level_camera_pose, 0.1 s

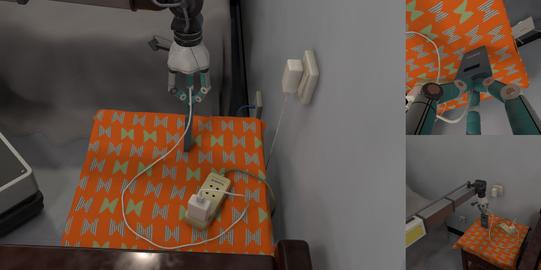R 11 663 722, 6 99 -10, 86 0 52, 1, tips 0 -9 145, 6 4 145, -8 5 146. Camera 1382, 5 74 67, 100 -6 0
R503666431506599490586500552001t500500500i500500500m500500500

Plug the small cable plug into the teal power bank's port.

R503666431506599490586500552003t498512493i485497492m522484481
